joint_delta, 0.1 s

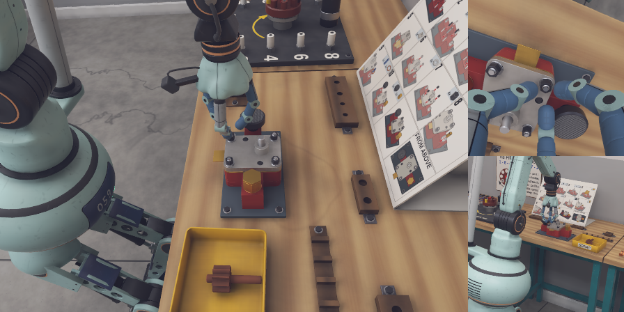R joints -5 -1 122 -1 48 -81, 345 31 917, 1 0 -100, 5 100 0, 20, tips 0 -18 146, 16 9 146, -16 9 147. Torso joints 162. Base. Camera 467 -460 1359, -16 67 -72, 98 17 -7

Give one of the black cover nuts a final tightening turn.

R501508505501487313501t500501500i500500500m501500500 B500500500
